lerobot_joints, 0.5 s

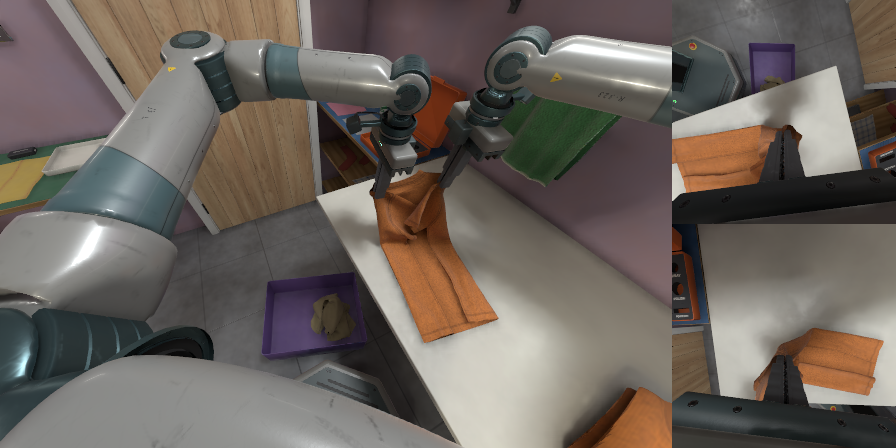R joints 104 29 -94 98 -81 86 128, 629 -99 208, 9 6 -99, -85 -52 -11, 3. L joints 101 22 -94 105 94 -90 24, 578 51 174, 9 5 -99, 84 53 10, 3. Torso joints 629. Base. Head 18 50. Camera 129 23 569, 61 20 -77, 31 -95 0
{"right_j1.pos": 104.1, "right_j2.pos": 28.6, "right_j3.pos": -94.4, "right_j4.pos": 98.2, "right_j5.pos": -81.3, "right_j6.pos": 85.7, "right_j7.pos": 127.7, "right_grip.pos": 2, "left_j1.pos": 101.1, "left_j2.pos": 21.7, "left_j3.pos": -93.8, "left_j4.pos": 104.7, "left_j5.pos": 94.3, "left_j6.pos": -89.9, "left_j7.pos": 24.5, "left_grip.pos": 2, "t1.pos": 629.0, "forward.pos": 0.0, "left.pos": 0.0, "turn_left.pos": 0.0, "pan.pos": 17.9, "tilt.pos": 50.1}

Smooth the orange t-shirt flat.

{"right_j1.pos": 102.4, "right_j2.pos": 25.1, "right_j3.pos": -95.2, "right_j4.pos": 90.3, "right_j5.pos": -82.1, "right_j6.pos": 85.8, "right_j7.pos": 123.6, "right_grip.pos": 3, "left_j1.pos": 99.5, "left_j2.pos": 21.6, "left_j3.pos": -94.3, "left_j4.pos": 99.5, "left_j5.pos": 93.4, "left_j6.pos": -89.5, "left_j7.pos": 19.0, "left_grip.pos": 0, "t1.pos": 629.0, "forward.pos": 0.0, "left.pos": 0.0, "turn_left.pos": 0.0, "pan.pos": 17.9, "tilt.pos": 50.1}
